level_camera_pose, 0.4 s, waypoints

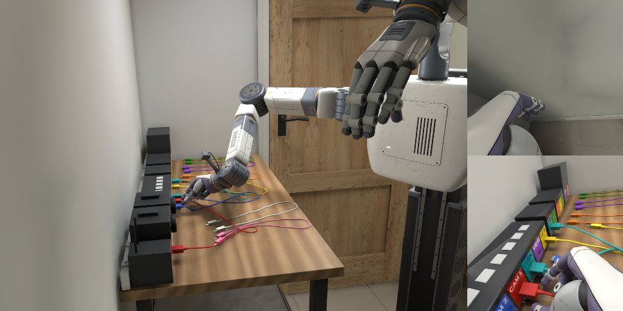R -177 514 1207, -74 66 -12, -15 0 99, 15, tips 15 26 125, 15 68 126, 7 44 74, -10 40 66, -21 39 59. L 199 118 546, 0 100 0, 77 0 64, 96, tips 15 12 123, 21 -106 124, 4 -106 125, -13 -107 122, -28 -104 102. Base. Camera 551, -1 29 96, 100 2 0
R456628552426566488485500599015t500500500i500500500m500500500r500500500l500500500 L550530387500600500577500564096t500500500i500500500m500500500r500500500l500500500 B500500500

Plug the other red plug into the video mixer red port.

R456629553426566488485500599015t500499500i500500499r500500499
